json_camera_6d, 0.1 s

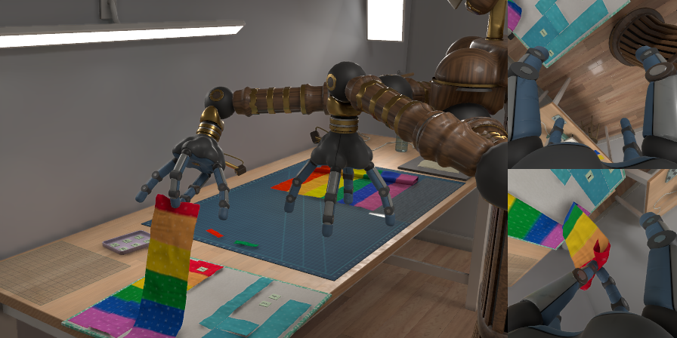R -172 86 1493, -32 89 -33, -34 -43 -83, 0, tips 0 4 177, 116 0 177, 0 23 176, -116 0 177. L 183 93 1371, -2 96 26, 33 -24 91, 195, tips 0 110 179, 110 0 179, 0 -110 179, -110 0 179. Camera 787, 2 -96 -26
{"right": {"position": [-0.172, 0.086, 1.493], "rotation": [0.885, 0.149, -0.442, -0.343, -0.433, -0.833], "gripper": 0.000, "thumb": [0.000, 0.004, 0.177], "index": [0.116, 0.000, 0.177], "middle": [0.000, 0.023, 0.176], "ring": [-0.116, 0.000, 0.177]}, "left": {"position": [0.183, 0.093, 1.371], "rotation": [-0.945, -0.106, 0.309, 0.326, -0.243, 0.914], "gripper": 0.195, "thumb": [0.000, 0.110, 0.179], "index": [0.110, 0.000, 0.179], "middle": [0.000, -0.110, 0.179], "ring": [-0.110, 0.000, 0.179]}}

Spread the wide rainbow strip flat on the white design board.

{"right": {"position": [-0.159, 0.107, 1.528], "rotation": [0.885, 0.142, -0.443, -0.393, -0.284, -0.875], "gripper": 0.000, "thumb": [0.000, 0.010, 0.174], "index": [0.116, 0.000, 0.177], "middle": [0.000, 0.014, 0.172], "ring": [-0.116, 0.000, 0.177]}, "left": {"position": [0.183, 0.093, 1.371], "rotation": [-0.945, -0.107, 0.308, 0.325, -0.242, 0.914], "gripper": 0.195, "thumb": [0.000, 0.110, 0.179], "index": [0.110, 0.000, 0.179], "middle": [0.000, -0.110, 0.179], "ring": [-0.110, 0.000, 0.179]}}
